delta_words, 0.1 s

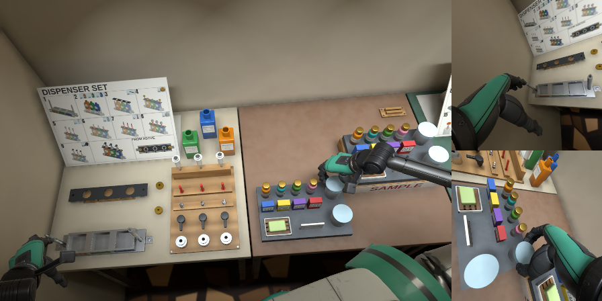R 282 957 423, 16 98 -15, -73 22 65, 51, tips 15 14 124, 24 80 125, 6 81 125, -10 43 56, -22 42 51. L -465 815 170, 0 100 1, 55 1 -83, 96, tips 15 12 123, 21 -106 124, 4 -106 125, -13 -107 122, -28 -104 102. Base. Camera 1056, -5 87 50, 100 6 0

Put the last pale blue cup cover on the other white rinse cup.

R right 3 down 1 near 2 tipaway 2 tipleft 3 close 15t500512499i500494499m500494499r500500500l500500500 L right 0
